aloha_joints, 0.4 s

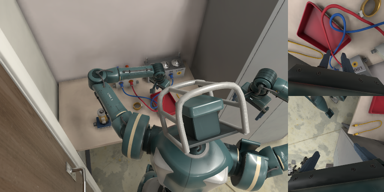R joints 146 53 -105 125 -52 98 -76, 302 -202 316, 9 -5 -99, 57 82 1, 110. L joints 100 52 -104 112 84 -72 37, 471 199 99, 22 -8 -97, 40 92 1, 34. Torso joints 386. Base. Camera -319 84 1107, 57 16 -81, 27 -96 1
[1.737, 0.906, -1.809, 1.952, 1.471, -1.250, 0.653, 0.31, 2.544, 0.925, -1.840, 2.181, -0.910, 1.704, -1.329, 1.00, 0.386, 0.000, 0.000, 0.000]

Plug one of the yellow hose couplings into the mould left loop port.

[1.709, 0.652, -1.773, 1.829, 1.591, -1.215, 0.207, 0.31, 2.544, 0.925, -1.839, 2.180, -0.909, 1.705, -1.330, 1.00, 0.386, 0.000, 0.000, 0.000]
